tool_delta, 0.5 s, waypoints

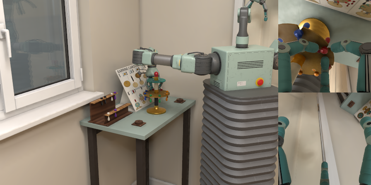R 647 114 1975, -10 91 41, -84 -30 46, 142, tips 0 -82 147, 71 41 147, -71 41 147. L 85 603 2131, 5 98 -17, -22 18 96, 27, tips 0 22 132, 19 -11 132, -19 -10 132. Base. Camera 729, 0 28 96, 100 2 0

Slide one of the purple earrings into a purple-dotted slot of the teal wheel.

R500500500 L508509486500501494501t500500500i501499500m499499500 B500500500
